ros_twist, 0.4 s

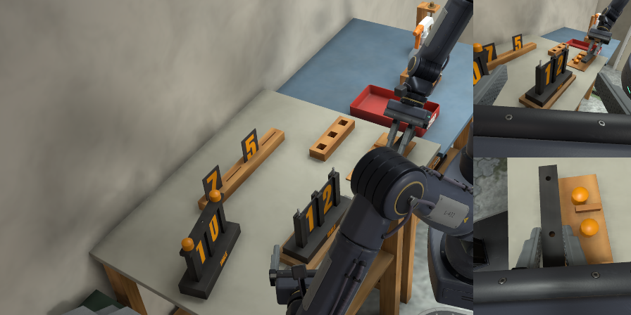R 313 -219 56, 19 65 -73, 96 -28 0, 25. L 373 333 241, 29 -95 -12, -96 -29 0, 110. Base. Camera 56 1143 1259, 36 -67 -65, -92 -37 -13

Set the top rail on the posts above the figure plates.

right_twist: {linear: {x: 0.046, y: 0.126, z: 0.163}, angular: {x: 0.00, y: -0.01, z: 0.02}}
right_gripper: {position: 0.000}
left_twist: {linear: {x: 0.000, y: 0.001, z: 0.000}, angular: {x: 0.00, y: 0.00, z: 0.00}}
left_gripper: {position: 0.110}
cmd_vel: {linear: {x: 0.000, y: 0.000}, angular: {z: 0.000}}
